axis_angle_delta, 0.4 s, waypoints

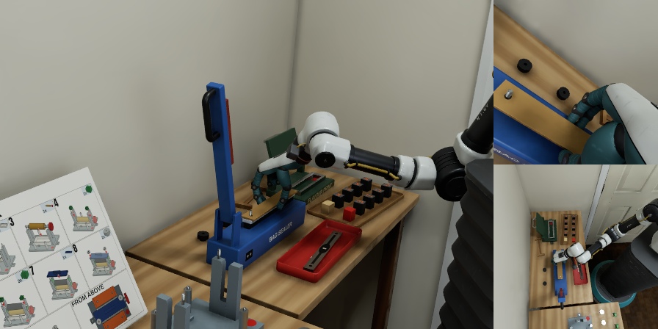R 476 -393 91, 0 0 -100, 81 -58 0, 34, tips 15 22 124, 23 71 125, 7 71 125, -10 43 56, -21 38 53. Base. Camera 715 1134 748, -11 -93 -34, -99 9 7

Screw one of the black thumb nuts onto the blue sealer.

position: 1.1 0.2 2.4; rotation: 0.04 0.04 1.00 1.7; gripper: 5.3; thumb: 0.0 -1.0 0.0; index: 0.0 1.0 0.0; middle: 0.0 1.0 0.0; ring: 0.0 -0.3 0.6; little: 0.0 0.0 0.4
base: 0.0 0.0 0.0
